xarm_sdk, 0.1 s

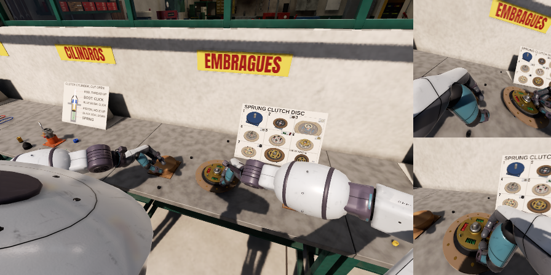R 710 -94 58, 2 53 -85, 100 -7 -2, 2, tips 24 41 133, 27 72 136, 9 55 82. L 668 181 120, 13 -69 -71, -98 -19 0, 15, tips 22 -33 153, 23 -83 155, 8 -55 92. Base. Camera 113 -175 704, 80 20 -57, 23 -97 -2
right.set_servo_cartesian([709.9, -93.6, 58.4, -178.7, -31.8, 85.0])
right.set_gripper_position(14)
right.move_thumb(23.8, 41.2, 133.4)
right.move_index(26.9, 72.2, 135.7)
right.move_middle(9.0, 54.9, 82.2)
left.set_servo_cartesian([667.8, 181.4, 120.3, -179.7, -44.9, -79.5])
left.set_gripper_position(105)
left.move_thumb(21.9, -33.5, 153.2)
left.move_index(23.0, -82.6, 154.6)
left.move_middle(8.1, -54.6, 92.5)
base.move(0.0, 0.0, 0.0)

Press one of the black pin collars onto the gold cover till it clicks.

right.set_servo_cartesian([709.8, -93.6, 58.3, -178.6, -31.8, 85.0])
right.set_gripper_position(49)
right.move_thumb(23.8, 37.7, 133.4)
right.move_index(25.9, 77.7, 135.7)
right.move_middle(9.0, 54.4, 87.2)
left.set_servo_cartesian([667.8, 181.4, 120.2, -179.7, -44.9, -79.5])
left.set_gripper_position(101)
left.move_thumb(21.8, -33.7, 153.2)
left.move_index(23.3, -83.0, 154.9)
left.move_middle(8.0, -54.8, 92.6)
